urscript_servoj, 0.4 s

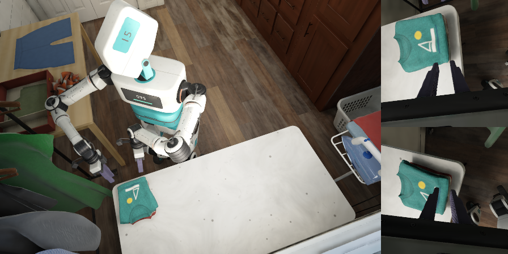R joints 76 45 -86 106 -101 67 -69, 478 -113 895, 15 31 -94, -73 -60 -31, 28. L joints 99 9 -114 120 -114 76 65, 375 11 893, 37 2 -93, -73 -61 -31, 28. Torso joints 389. Base. Camera 707 517 2115, -46 -23 -86, -34 94 -7
servoj([1.3191, 0.7798, -1.4953, 1.8518, -1.7574, 1.1743, -1.2128]) # right
rq_move(200) # right
servoj([1.7281, 0.1518, -1.9835, 2.1005, -1.9920, 1.3324, 1.1296]) # left
rq_move(199) # left
set_torso([0.389])
set_base([0.000, 0.000, 0.0000])

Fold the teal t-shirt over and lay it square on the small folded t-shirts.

servoj([1.4090, 0.7167, -1.4643, 1.7712, -1.6420, 1.3225, -1.2387]) # right
servoj([1.7995, 0.2622, -1.9062, 2.1352, -1.8529, 1.2954, 1.0268]) # left
set_base([0.000, 0.000, 0.0003])
